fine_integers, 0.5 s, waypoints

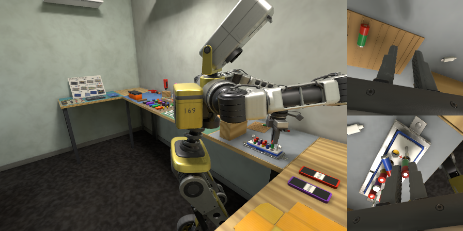R 370 14 80, 1 0 -100, -21 -98 0, 12. L 505 293 72, -25 -3 -97, -59 -79 18, 24. Base. Camera -160 -718 498, 4 94 -33, 100 -6 -4
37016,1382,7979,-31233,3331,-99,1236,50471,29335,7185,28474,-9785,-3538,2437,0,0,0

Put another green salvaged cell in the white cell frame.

36990,1341,7685,-31265,3332,-53,35,52607,35543,5047,28436,-13183,-283,2437,7,5,-4
